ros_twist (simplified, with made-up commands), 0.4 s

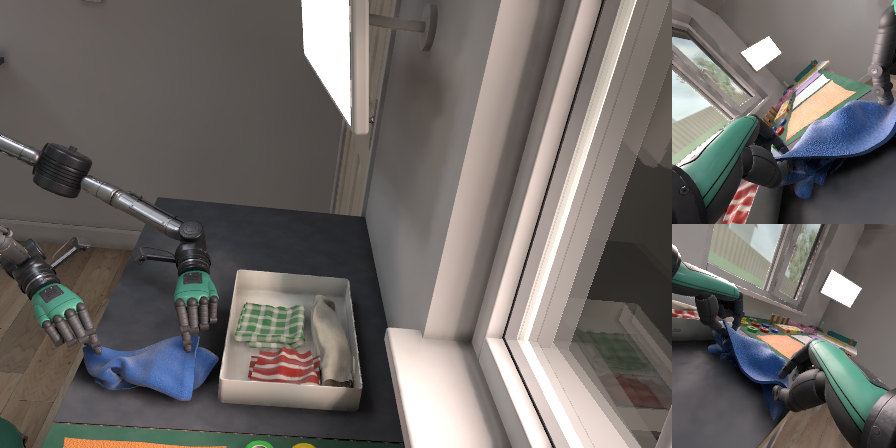R 498 -138 45, 54 -26 -80, 42 -75 52, 4, tips 15 33 124, 15 61 126, 6 43 74, -10 40 66, -21 39 60. L 662 -131 62, 15 -51 -85, -10 84 -53, 0, tips 16 -38 122, 16 -56 124, 7 -44 63, -10 -42 57, -22 -42 51. Base. Camera 797 -1096 808, 9 89 -44, 99 -4 13

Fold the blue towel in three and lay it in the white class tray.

right_twist: {linear: {x: -0.002, y: 0.003, z: 0.002}, angular: {x: 0.00, y: 0.00, z: 0.00}}
right_gripper: {position: 0.000}
right_thumb: {thumb_x: 0.000, thumb_y: 0.013, thumb_z: 0.000}
right_index: {index_x: 0.003, index_y: -0.020, index_z: -0.001}
right_middle: {middle_x: 0.000, middle_y: 0.000, middle_z: 0.000}
right_ring: {ring_x: 0.000, ring_y: 0.000, ring_z: 0.000}
right_little: {little_x: 0.000, little_y: 0.000, little_z: 0.000}
left_twist: {linear: {x: 0.000, y: 0.006, z: -0.001}, angular: {x: 0.00, y: 0.00, z: 0.00}}
left_gripper: {position: 0.000}
left_thumb: {thumb_x: -0.001, thumb_y: -0.002, thumb_z: 0.001}
left_index: {index_x: 0.000, index_y: 0.000, index_z: 0.000}
left_middle: {middle_x: 0.000, middle_y: 0.000, middle_z: 0.000}
left_ring: {ring_x: -0.001, ring_y: -0.003, ring_z: -0.002}
left_little: {little_x: 0.000, little_y: 0.000, little_z: 0.000}
cmd_vel: {linear: {x: 0.000, y: 0.000}, angular: {z: 0.000}}
